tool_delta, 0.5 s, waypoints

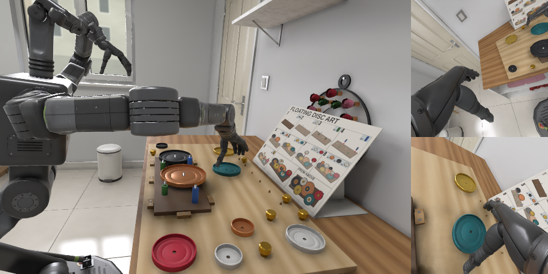R 108 313 794, 2 100 2, 55 -3 84, 96, tips 15 -31 112, 21 124 111, 4 125 113, -12 125 110, -30 121 88. L -412 24 1062, 0 100 0, -89 0 -46, 96, tips 15 12 123, 21 -106 124, 4 -106 125, -13 -107 122, -28 -104 102. Base. Camera 372, 2 27 96, 100 -7 0

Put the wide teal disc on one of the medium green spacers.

R501499501500500500500t500500500m500500500r500499500l500500500 L500501500500500500500 B500500500
